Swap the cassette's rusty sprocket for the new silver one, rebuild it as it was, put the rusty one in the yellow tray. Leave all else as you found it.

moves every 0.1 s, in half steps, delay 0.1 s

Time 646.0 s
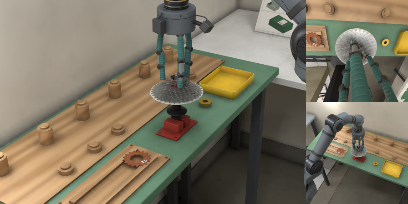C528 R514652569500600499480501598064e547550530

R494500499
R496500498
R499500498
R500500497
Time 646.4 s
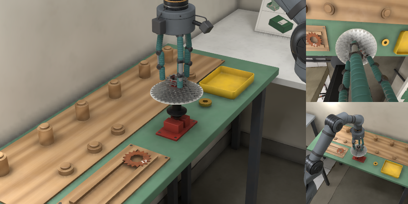C528 R514652569500600500480500598064e547550530

R502500499
R500502500
hold
hold
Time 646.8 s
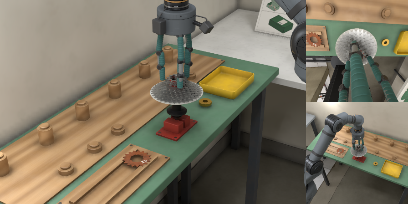C528 R514652569500600500480500598064e547550530

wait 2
R500502500
hold
R500504500
hold
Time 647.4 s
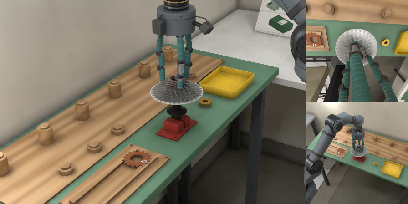C528 R514653569500600500480500598064e547550530

R500500500
hold
hold
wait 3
R500500500500492500500
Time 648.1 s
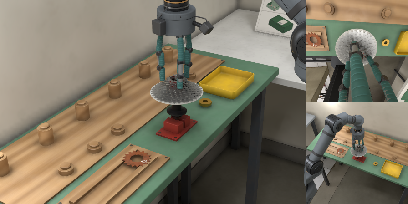C528 R514653569500600500480500598064e547550530

R500502500500488500500
R500502500500506500500
R498502501500522500500
R500500500500504500500
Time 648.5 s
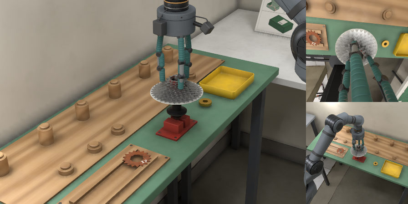C528 R514653569500600500481500598064e547550530

R500500500500480500500
R500500500500496500500
R500500500500520500500
R500500500500512500500
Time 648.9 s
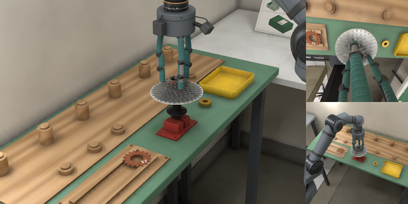C528 R514653569500600500481500598064e547550530

R500500500500494500500
R500500500500490500500
hold
hold
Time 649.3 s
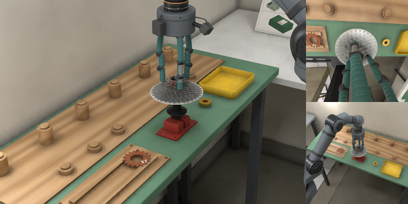C528 R514653569500600500480500598064e547550530

R500500500
R500502500
R500504500
hold
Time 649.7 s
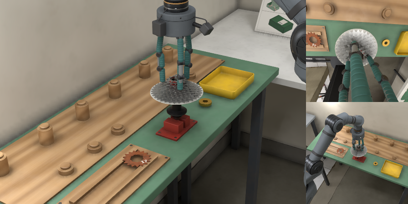C528 R514654569500600500479500598064e547550530

R500502500
hold
R500502500
R500500500
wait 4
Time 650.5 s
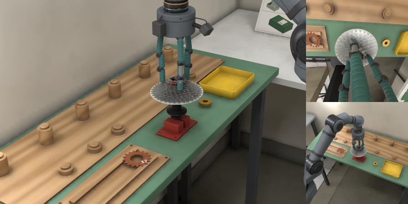C528 R514654569500600500480500598064e547550530

hold
R500500500500500500510
hold
hold
hold
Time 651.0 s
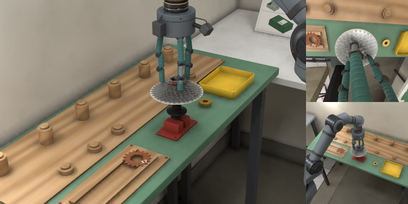C528 R514654569500600500480500598074e547550530

hold
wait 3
R502496499
R503494498
R504490499
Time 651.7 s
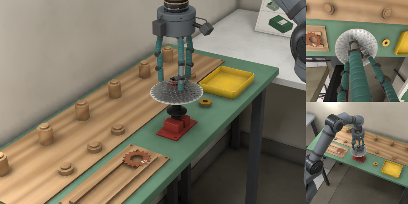C528 R514653569500600500480500598074e547550530

R504490499500500500493
R504492499
hold
hold
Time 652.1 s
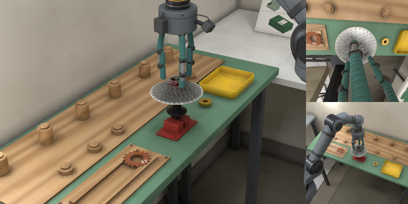C528 R515651569500600500480500598067e548549529

R500500500500500500490
hold
hold
hold
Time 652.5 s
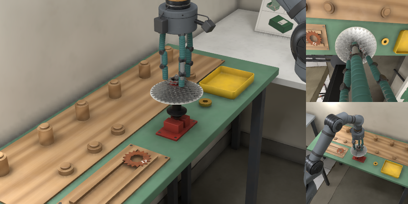C528 R515651569500600500479500598057e548549529

R500500500500500500487
hold
R502500499
hold
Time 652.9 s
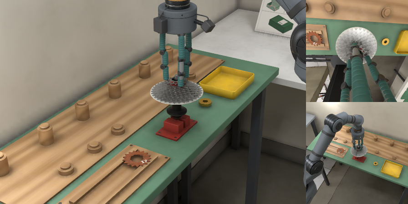C528 R515651568500600500479500598049e548549529

hold
hold
R501500502502500499494
hold
hold
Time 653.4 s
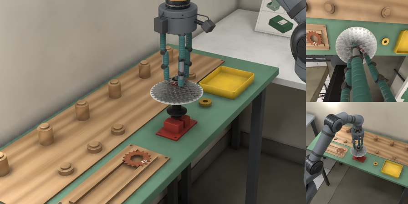C528 R515651568500600500479500598048e548548529

hold
hold
R500500500
R499500498
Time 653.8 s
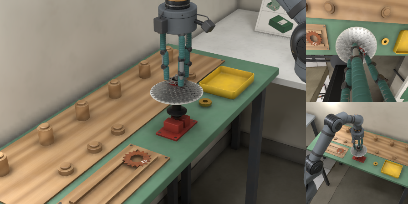C528 R515651568500600500479500598048e548548529

R497498500
R497496500
R499492498
R499488498
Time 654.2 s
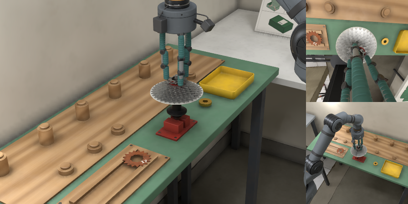C528 R514650568500600500480500598048e548548528

R500488500
R500488500
R498490501
R498494501
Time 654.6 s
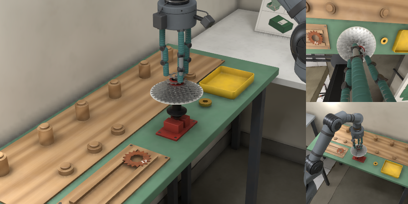C528 R514648568500600500480500598048e548547528

R500498500
hold
hold
R502490503
R506482508
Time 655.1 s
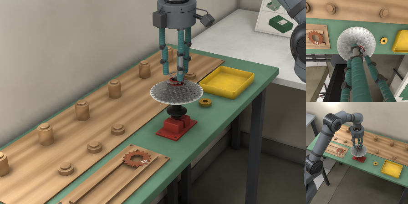C528 R514647569500600500479500598048e549547528

R516482523500502500500
R529486541500504500500
R543494560501504502500
R553502575504506502500
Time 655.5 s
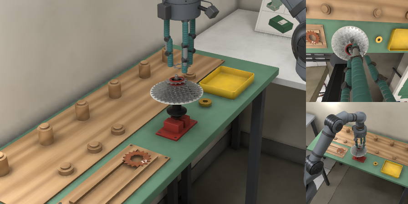C528 R520643577500600501481499598048e553548532

R560512580504506502500
R558524581506506501500
R552544576506508501500
R545564566506510501500
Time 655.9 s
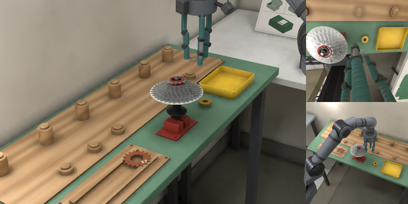C528 R533649594499600503487497599048e560556543

R532584548508510501500
R522594534508508501500
R509598516506506501500
R502596506506506501500
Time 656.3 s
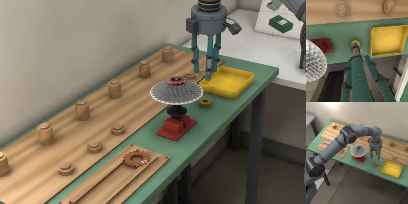C528 R538669602499600506493493600048e561567550

R498584501506506501500
R497566500506506501500
R499544498
R499526498
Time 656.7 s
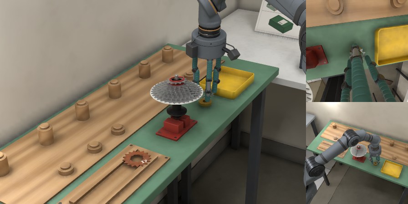C528 R538683602499600509497491600048e559574552

hold
hold
R499500498
hold
hold
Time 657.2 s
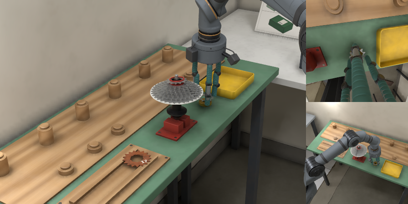C528 R538685602499599510497490599048e559575552

R500504500
R500508500
R500508500
R498506501
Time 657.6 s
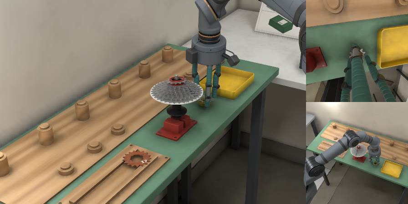C528 R538687602499600510497490599048e559577553

R500506500
R500504500
R500504500
hold
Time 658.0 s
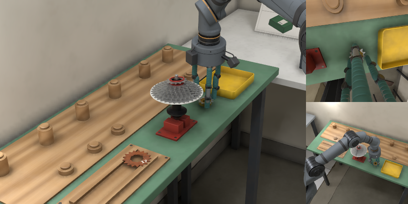C528 R538687602499600510497490599048e559577553

R500502500
R500504500
R500504500
R500500500
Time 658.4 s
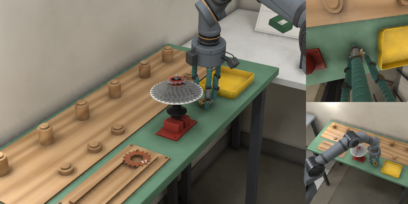C528 R538688602499599510497490599048e559578553

hold
hold
hold
hold
